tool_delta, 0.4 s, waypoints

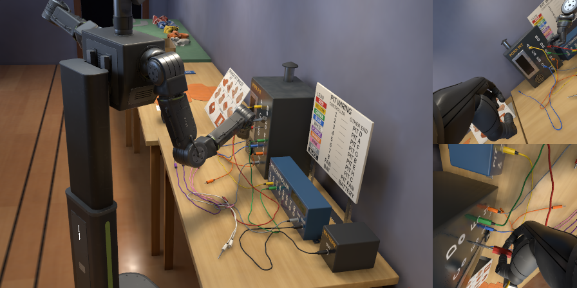R 177 766 1839, 21 10 97, -14 99 -7, 2, tips 13 28 91, 15 47 92, 5 37 53, -9 37 47, -18 35 43. L -248 641 2064, 33 94 7, -92 34 -21, 13, tips 14 -22 90, 14 -58 92, 5 -37 62, -8 -34 55, -18 -33 50. Base. Camera 994, 2 42 91, 100 -5 0

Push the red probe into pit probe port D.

R505499500500500500499t502509496i502492495m500500500r501499501l501499501 L500500500500500500499t500500500i500501500m500500499r500500500l500500500 B500501500
